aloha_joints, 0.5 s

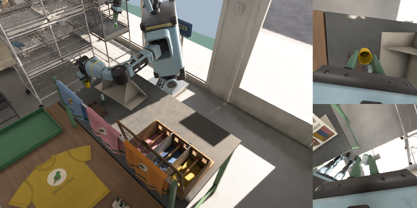R joints 138 67 -107 123 105 -81 20, 396 -284 364, 22 16 -96, 58 -82 0, 21. L joints 89 53 -81 89 85 -75 -15, 538 312 169, 15 -17 -97, -77 -64 0, 37. Torso joints 497. Base. Camera 2 1568 1242, 1 -70 -72, -100 -2 0
[1.549, 0.927, -1.417, 1.552, 1.481, -1.308, -0.263, 0.34, 2.415, 1.178, -1.872, 2.151, 1.831, -1.422, 0.343, 0.19, 0.497, 0.000, 0.000, 0.000]

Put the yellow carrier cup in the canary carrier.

[1.539, 1.200, -1.375, 1.864, 1.454, -1.338, 0.078, 0.31, 2.415, 1.178, -1.872, 2.151, 1.830, -1.422, 0.344, 0.15, 0.497, 0.000, 0.000, 0.000]
